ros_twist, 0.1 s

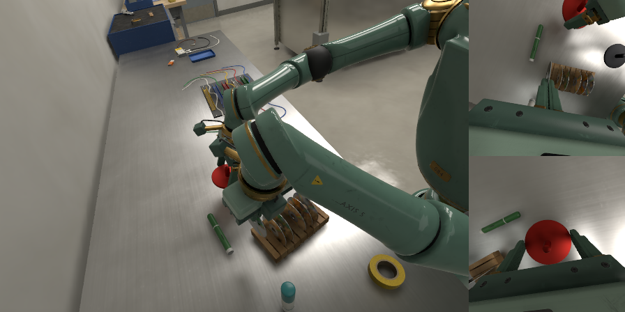R 685 -113 74, 34 6 -94, 16 -99 -1, 89. L 641 85 162, 12 -23 -97, -91 -42 -1, 0. Camera 663 347 560, -2 -73 -68, -98 16 -14

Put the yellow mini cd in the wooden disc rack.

right_twist: {linear: {x: 0.002, y: -0.009, z: -0.120}, angular: {x: -0.02, y: 0.19, z: -0.02}}
right_gripper: {position: 0.079}
left_twist: {linear: {x: 0.009, y: 0.010, z: -0.052}, angular: {x: 0.00, y: 0.01, z: 0.04}}
left_gripper: {position: 0.000}
